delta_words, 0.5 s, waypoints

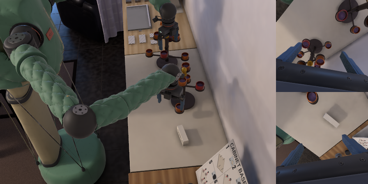R 73 1125 993, 0 100 0, 88 0 -48, 110. L 91 1051 1390, 0 100 0, 76 0 65, 110. Base. Camera 1397, -6 72 69, 100 8 0

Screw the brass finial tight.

R right 0 L left 1 away 2 tipaway 0 B500500500
